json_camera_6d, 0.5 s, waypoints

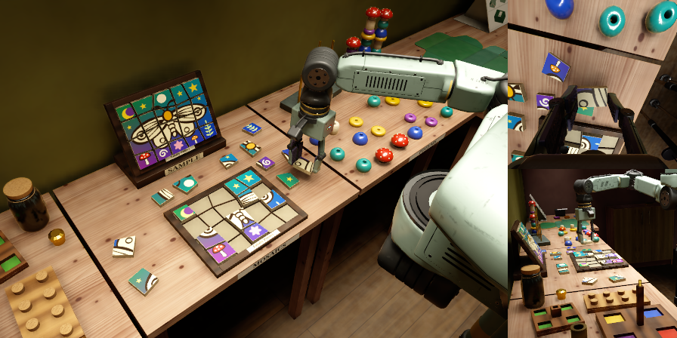R 125 -21 1007, -3 73 69, 79 44 -43, 48. Base. Camera 1418, 3 -73 -69
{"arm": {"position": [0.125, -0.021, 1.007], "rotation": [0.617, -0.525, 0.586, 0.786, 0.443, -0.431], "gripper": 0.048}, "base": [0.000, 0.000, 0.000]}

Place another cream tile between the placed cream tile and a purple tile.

{"arm": {"position": [0.071, 0.008, 0.961], "rotation": [-0.221, -0.677, 0.702, 0.975, -0.129, 0.182], "gripper": 0.042}, "base": [0.000, 0.000, 0.000]}
